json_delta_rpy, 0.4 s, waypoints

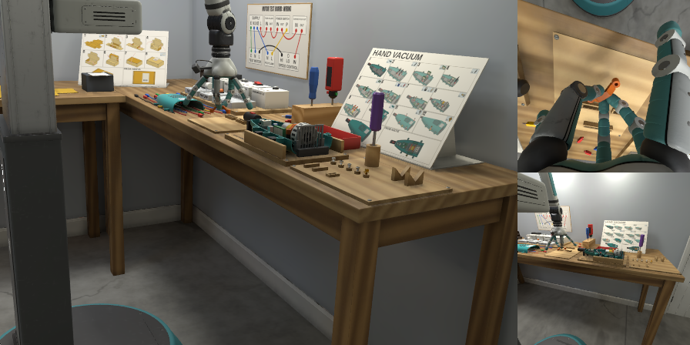R 486 150 920, 0 0 -100, 61 79 0, 9, tips 0 -13 146, 102 -33 138, 7 10 146, -7 11 146, -102 -33 138. Base. Camera -216 -1405 1179, 46 84 -27, 88 -47 4

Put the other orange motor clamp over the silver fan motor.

{"arm": {"position": {"x": 9.2, "y": -89.7, "z": 36.9}, "rotation": {"roll": 0.1, "pitch": 0.0, "yaw": 8.9}, "grip": 0.00, "thumb": {"thumb_x": 0.0, "thumb_y": 12.5, "thumb_z": -7.0}, "index": {"index_x": -10.6, "index_y": 3.2, "index_z": 6.1}, "middle": {"middle_x": -5.9, "middle_y": -9.3, "middle_z": -6.2}, "ring": {"ring_x": 5.0, "ring_y": -10.0, "ring_z": -5.0}, "little": {"little_x": 10.6, "little_y": 3.1, "little_z": 6.1}}}
